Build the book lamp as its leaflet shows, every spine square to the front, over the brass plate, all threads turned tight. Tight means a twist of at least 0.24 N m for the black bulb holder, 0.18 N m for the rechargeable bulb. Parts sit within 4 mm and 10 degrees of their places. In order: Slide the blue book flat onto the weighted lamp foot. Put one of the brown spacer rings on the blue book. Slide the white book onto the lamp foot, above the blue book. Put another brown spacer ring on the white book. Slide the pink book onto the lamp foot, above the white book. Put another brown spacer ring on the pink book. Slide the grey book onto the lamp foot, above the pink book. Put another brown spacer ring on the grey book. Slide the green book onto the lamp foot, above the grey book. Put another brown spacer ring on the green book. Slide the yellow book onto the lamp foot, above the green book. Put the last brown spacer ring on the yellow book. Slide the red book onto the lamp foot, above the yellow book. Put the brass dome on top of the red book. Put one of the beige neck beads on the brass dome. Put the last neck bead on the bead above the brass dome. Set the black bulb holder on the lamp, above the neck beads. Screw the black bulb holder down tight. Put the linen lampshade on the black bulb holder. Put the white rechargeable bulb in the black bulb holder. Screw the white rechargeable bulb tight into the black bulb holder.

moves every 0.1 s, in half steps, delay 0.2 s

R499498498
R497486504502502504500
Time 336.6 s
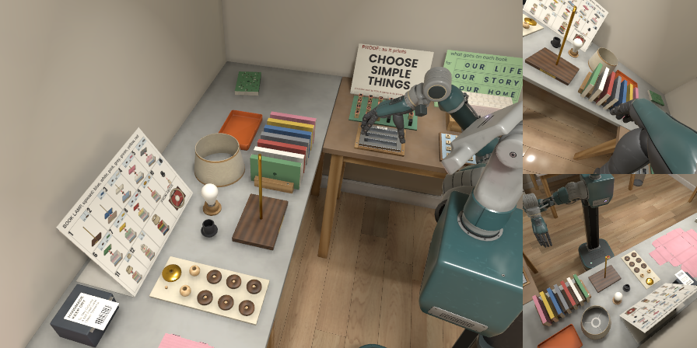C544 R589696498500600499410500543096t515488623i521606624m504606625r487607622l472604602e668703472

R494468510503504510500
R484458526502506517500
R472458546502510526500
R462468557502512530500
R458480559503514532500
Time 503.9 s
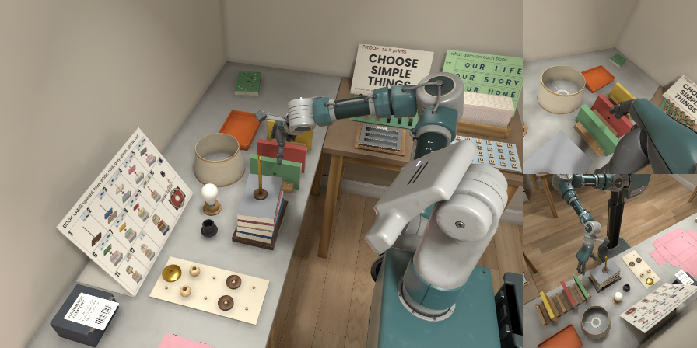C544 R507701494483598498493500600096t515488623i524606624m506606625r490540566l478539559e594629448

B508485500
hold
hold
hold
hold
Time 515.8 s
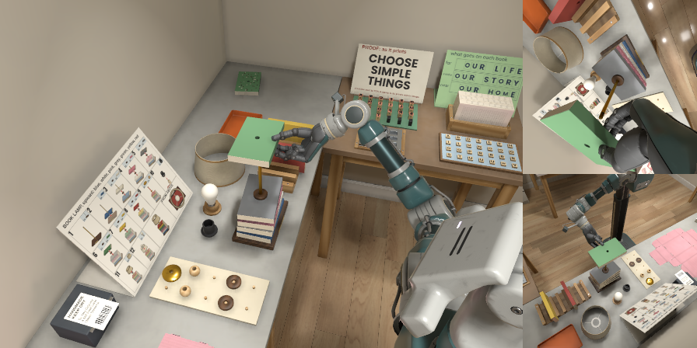C544 R507679465400494497494600499015t516532624i524562625m507561625r490543556l478542551e601698407

R503522496
R497512495
R493506495
R494504496
R496504496
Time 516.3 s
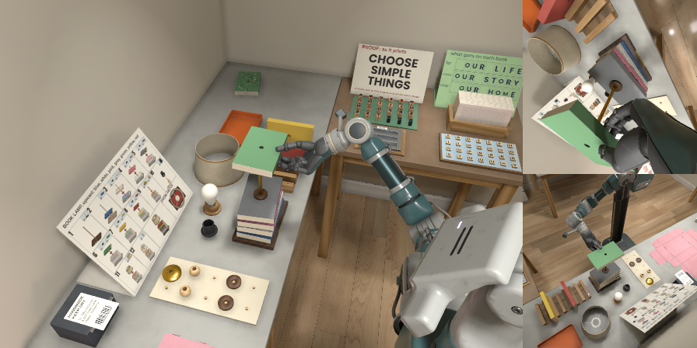C544 R508687465401488497489599498015t516532624i524562625m507561625r490543556l478542551e601702404

R497502495
R500504496502500495500
R501504497504500491500
hold
R501498497501500497500
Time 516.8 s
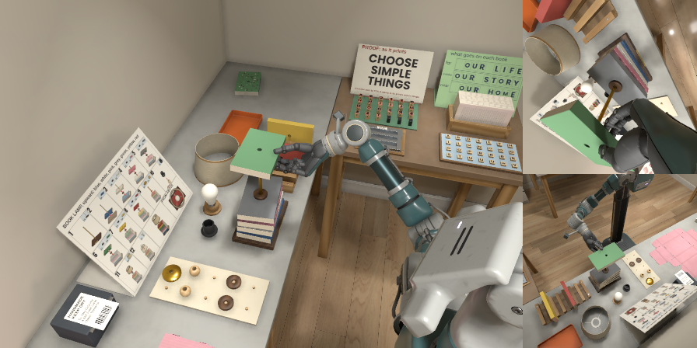C544 R507689465400491497491600498015t516532624i524562625m507561625r490543556l478542551e601702404

hold
hold
R503500496t503525491i498488496m498488496
R503502496t501509498i499496499m499496499
R501504497501500497500t500499500i500501500m501500500
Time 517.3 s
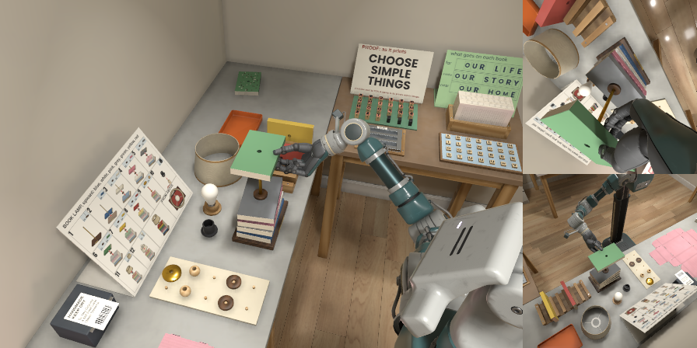C544 R507689465400494497494600499015t516532624i524562625m507561625r490543556l478542551e601701405

R501504497501500493500t500499500i500501500m501501500
R503506496500500487500t499499500i500501500m501502500
R503512496499500485500t499499499i500502499m500502499
R500526496499500485500t499495499i500505499m500506499r500499501l500499501
R499542498497500486500t500490500i500512500m499512500r500499502l500500503
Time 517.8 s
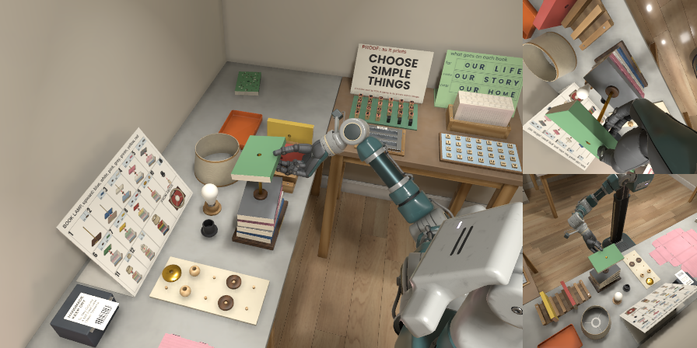C544 R507691465400500497500600499020t516529624i524564625m507564626r490543556l478542551e602699406

R497560499495500487500m499513500r500498506l501498505
R497568499495500487500i499508500m499510499r500499504l500499503e503496501
R496564497497500486500t500498500i499502500m499505499l501498503
R499552498499500489500m499501500r500500502l501499503
R499542498499500494500m499498500l501499503
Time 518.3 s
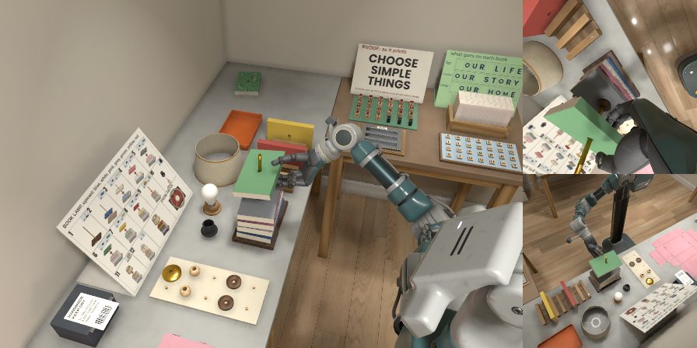C544 R507706465401513497513599496045t515519624i524578625m506580625r490541561l478540556e603698406

R501534497i500498500m500495500r500500502
R501528497m501495500r500500502l500500501
R501526497i500498500m501495500r500500502l500500501
R501514497m501496501r500500502
Rm500497501
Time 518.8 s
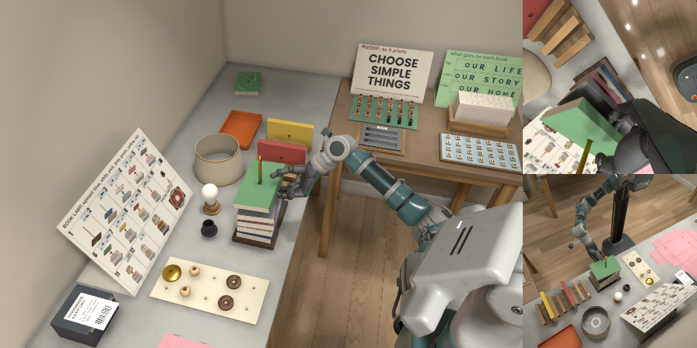C544 R507716465401517497517598495043t515519624i523577625m506577625r490541564l479539559e602700405

hold
hold
R507504496i500499500
R513512495i501498500
R521512494m500499499
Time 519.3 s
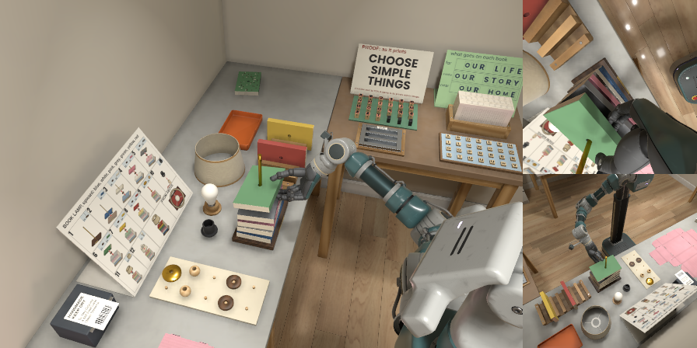C544 R507717465401517497517598495042t515519624i523576625m506575626r490541565l479539560e603700404

R528506493i500499500
R538494490m500501499
R546482486500498500500i499500500m500501500
R543454478502492504500m500501500
R529430469505484506500
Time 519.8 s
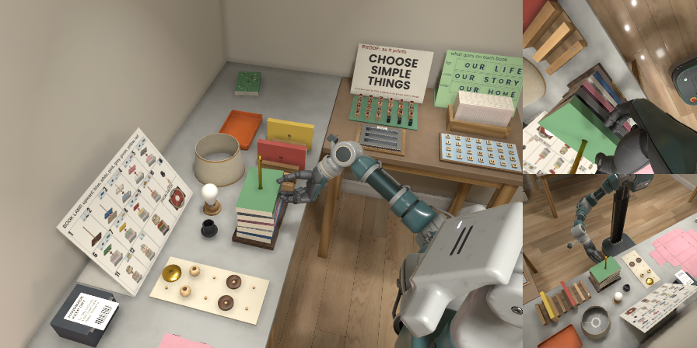C544 R514719463401517497517598495041t515519624i524575625m506574625r490541565l479539560e607702400

R493416459508478507500
R459416454511474508500e489474528
R431424452513474507500
R421434450513476507500
R418444449515476508500
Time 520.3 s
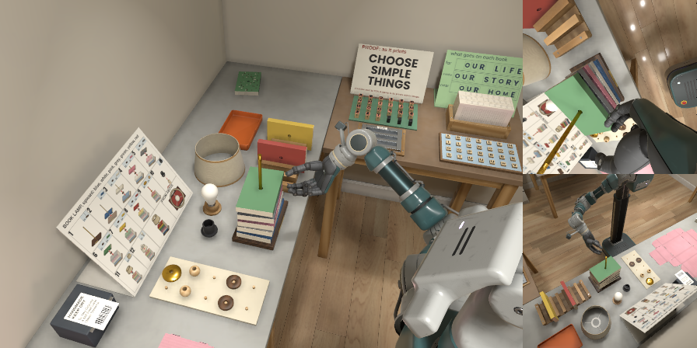C544 R514700454402512481511599504041t515519624i523575625m506575625r490541565l479539560e607698404

R424454451515478508500
R437466460514482506500
R453478470511486504500
R476490483505492502500
R494496492
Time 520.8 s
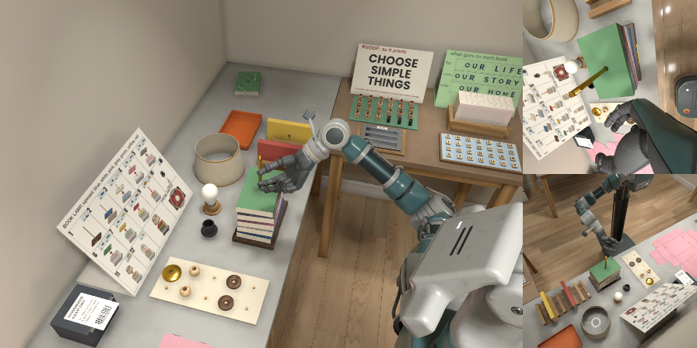C544 R494688442407510465504598519041t515519624i523575625m506575625r490541565l479539560e600691411

hold
hold
hold
Rt500497501i500505501m500496498
Rt499487502i497515502m499481487
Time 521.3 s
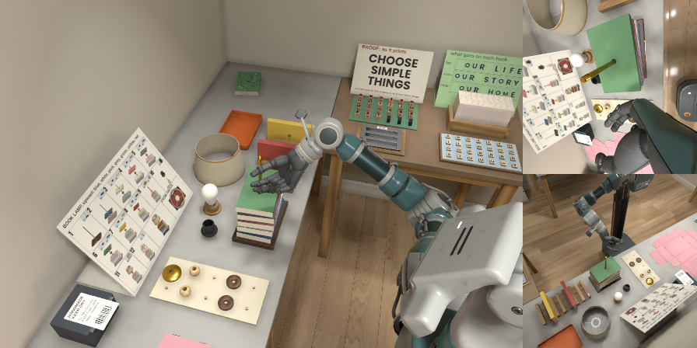C544 R492687441408510463503598520041t515519624i523575625m506575625r490541565l479539560e600691412

Rt499477501i495524500m499473471
Rt500475498i494522498m500476457
Rt501483497i495514497m501488470
Rm501497486
Rt500497499m500499494
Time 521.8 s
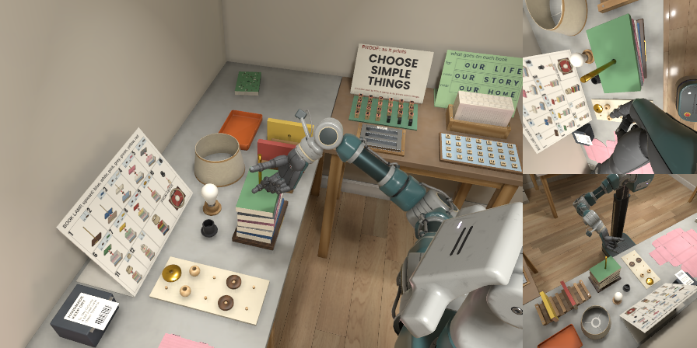C544 R492687441408510463503598520068t515491624i517603625m506543581r490541565l479539560e600691412

Rm500500495
hold
hold
hold
R481494485505494502500t500507502i499492502
R459490472513486504500t500512502i499486502
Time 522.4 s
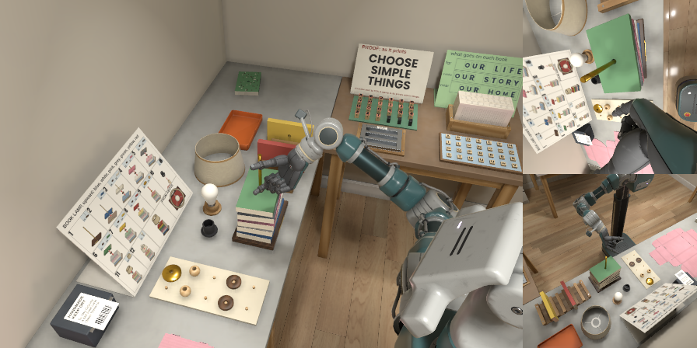C544 R492687441408510463503598520071t515488623i516605624m506543574r490541565l479539560e600691412

R441490458521480505500t500515500i500484497
R435496452524478503500t500511497i500489493
R440504452529476503500t500508493i500490486
R449512456530476503500t500510486i500496492
R459522458530478503500t500509486i500496492e487464518
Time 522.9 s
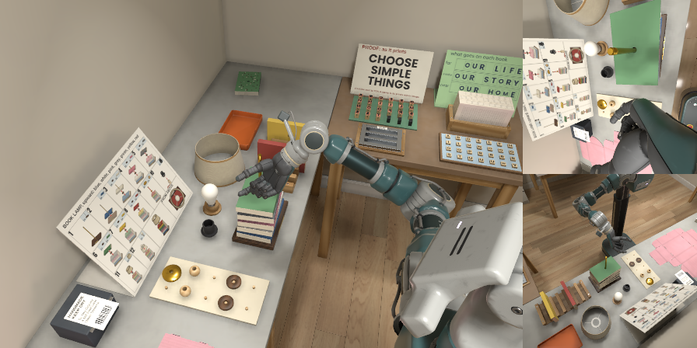C544 R480686432414514451496594534044t515505623i515585620m506543574r490541565l479539560e594684417

R467528461530478501500t500504491i501498495e488466515
R475534463530478498500t499501500i500496498
R479536468532480497500t500506500i501493497m500500497r500500498l500501498
R487542471532482497500t500501498i500500499m500501500r500500501l500501500
R494544474532482497500l500500501
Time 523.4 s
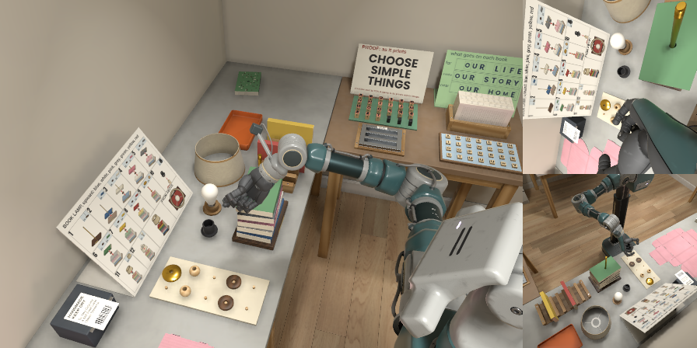C544 R470694422425529441486581557031t515515610i516578609m506543574r490541565l479539559e590675422

R497546477533482495500t500497499
R499546476532482493500
R501546479532482493500
R503548480533482490500
R506548481533484490500
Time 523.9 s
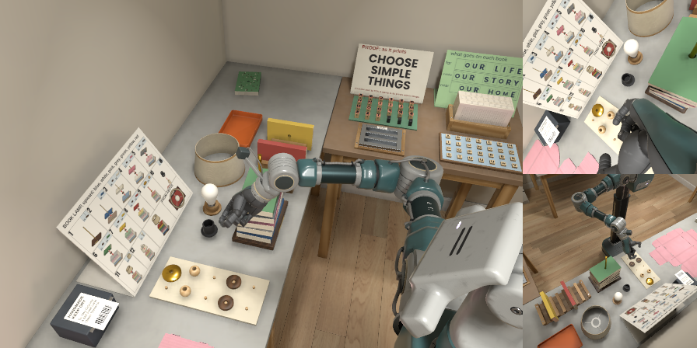C544 R469706417436548440479564574031t515515608i516578608m506544574r490541566l478539560e588672423

R507546483532484488500
R508546485532484488500
R507546487531484486500
R509544487531484486500
R509542487531484486500
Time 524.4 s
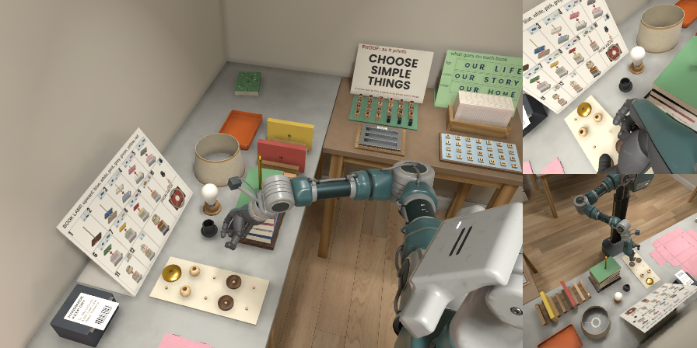C544 R471721413452572450471541587031t516515608i516579608m506544574r490541566l478539560e584678422

R507542487530484485500
R505542488529484483500
R506538490529484483500
R506538490529484483500
R506536490529484483500
